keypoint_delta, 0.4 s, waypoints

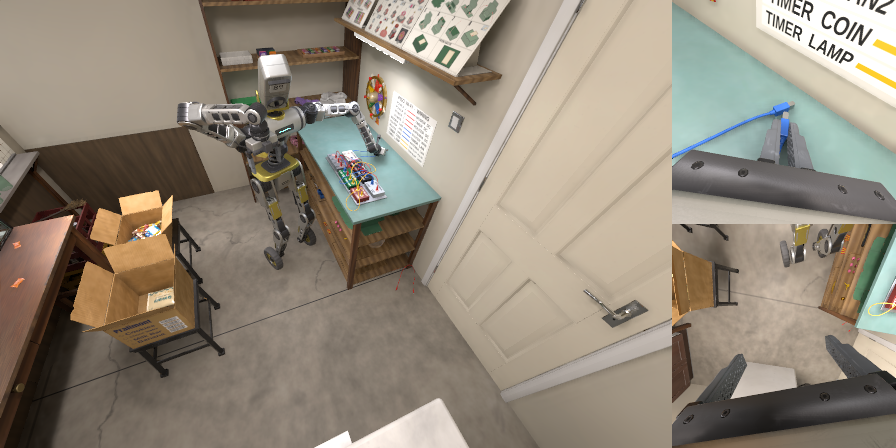R -268 619 895, 0 100 0, 71 0 71, 110. L 377 1056 1727, 50 53 68, 80 0 -59, 11. Base. Camera 1882, 2 73 68, 100 -2 0

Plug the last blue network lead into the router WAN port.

R499500500 L496340485431563481444563460
